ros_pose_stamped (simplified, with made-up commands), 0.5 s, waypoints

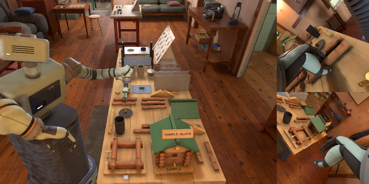R 529 -231 331, 0 0 -100, 71 71 0, 32, tips 13 17 104, 17 62 105, 3 62 105. L 336 437 17, 9 -16 -98, -49 85 -19, 31, tips 13 -18 105, 18 -61 105, 4 -62 105. Base. Camera 941 -458 836, -40 71 -58, 88 48 0
right_pose: {position: {x: 0.5291, y: -0.2311, z: 0.3308}, orientation: {x: 0.384, y: 0.923, z: 0.001, w: 0.000}}
right_gripper: {position: 0.0325}
right_thumb: {thumb_x: 0.0127, thumb_y: 0.0169, thumb_z: 0.1042}
right_index: {index_x: 0.0173, index_y: 0.0617, index_z: 0.1051}
right_middle: {middle_x: 0.0029, middle_y: 0.0621, middle_z: 0.1050}
left_pose: {position: {x: 0.3355, y: 0.4373, z: 0.0168}, orientation: {x: -0.256, y: 0.962, z: -0.091, w: 0.024}}
left_gripper: {position: 0.0309}
left_thumb: {thumb_x: 0.0129, thumb_y: -0.0181, thumb_z: 0.1046}
left_index: {index_x: 0.0177, index_y: -0.0614, index_z: 0.1050}
left_middle: {middle_x: 0.0035, middle_y: -0.0617, middle_z: 0.1050}
base: {forward: 0.0000, left: 0.0000, turn_left: 0.000}

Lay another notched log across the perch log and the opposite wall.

right_pose: {position: {x: 0.5291, y: -0.2310, z: 0.3309}, orientation: {x: 0.384, y: 0.923, z: 0.001, w: 0.000}}
right_thumb: {thumb_x: 0.0125, thumb_y: 0.0170, thumb_z: 0.1042}
right_index: {index_x: 0.0172, index_y: 0.0614, index_z: 0.1051}
right_middle: {middle_x: 0.0029, middle_y: 0.0617, middle_z: 0.1050}
left_pose: {position: {x: 0.3370, y: 0.4358, z: 0.0217}, orientation: {x: -0.256, y: 0.962, z: -0.091, w: 0.024}}
left_gripper: {position: 0.0215}
left_thumb: {thumb_x: 0.0130, thumb_y: -0.0226, thumb_z: 0.1046}
left_index: {index_x: 0.0177, index_y: -0.0559, index_z: 0.1050}
left_middle: {middle_x: 0.0036, middle_y: -0.0570, middle_z: 0.1051}
